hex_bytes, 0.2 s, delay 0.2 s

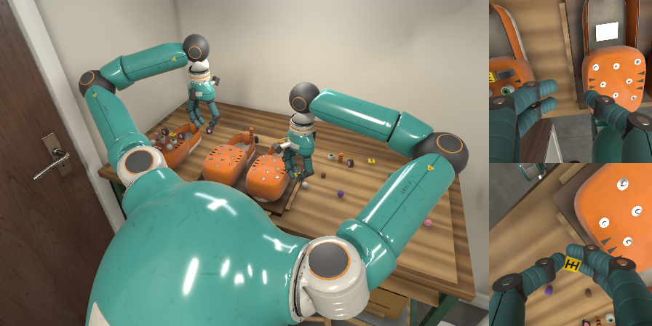R 131 557 643, 0 100 0, -51 0 86, 6, tips 0 -14 144, 12 3 144, -12 15 147. L -139 495 827, 0 100 0, 82 0 -58, 30, tips 0 24 145, 12 -23 146, -12 -23 146. Base. Camera 678, -2 62 78, 100 3 0

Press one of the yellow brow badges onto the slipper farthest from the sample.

86E9D277C8077FDAB6FFF8008277E18007E47F38007D07E2800800800800800800C22800800800800800800800800800800800800
